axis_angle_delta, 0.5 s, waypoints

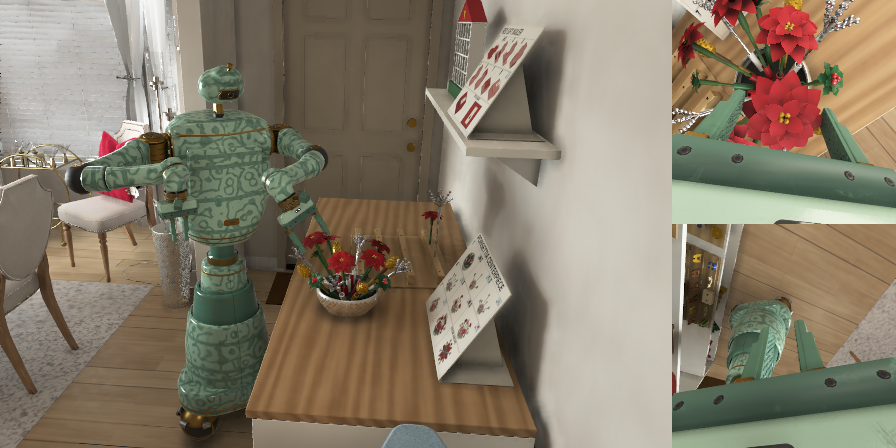R 393 -241 1046, 0 1 -100, 7 -100 -1, 25. L 636 109 1064, 38 42 -82, 13 -90 -41, 84. Base. Camera 2014 -561 1691, -82 44 -35, 47 88 2

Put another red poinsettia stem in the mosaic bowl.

right position: 0.0 0.0 0.0; rotation: -0.47 -0.08 0.88 0.1
left position: 0.2 0.6 -1.2; gripper: 8.0
base: 0.0 0.0 0.0
